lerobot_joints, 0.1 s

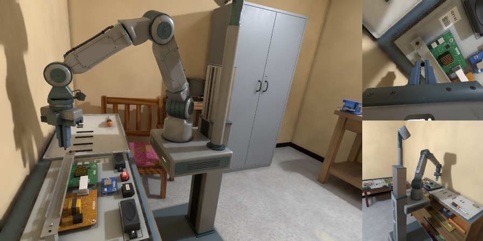R joints -43 29 -30 101 17 54 -54, 535 173 118, 1 0 -100, -86 51 -1, 8. Torso joints 486. Base. Camera 434 863 417, -39 -87 -30, -92 38 9
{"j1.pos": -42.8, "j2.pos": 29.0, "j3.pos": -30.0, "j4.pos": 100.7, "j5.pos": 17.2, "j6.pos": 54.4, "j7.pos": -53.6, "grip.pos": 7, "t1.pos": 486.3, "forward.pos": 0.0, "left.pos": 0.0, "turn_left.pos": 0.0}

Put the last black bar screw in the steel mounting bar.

{"j1.pos": -45.3, "j2.pos": 31.3, "j3.pos": -27.0, "j4.pos": 96.0, "j5.pos": 16.6, "j6.pos": 56.3, "j7.pos": -52.2, "grip.pos": 0, "t1.pos": 486.3, "forward.pos": -0.2, "left.pos": 0.0, "turn_left.pos": 0.0}
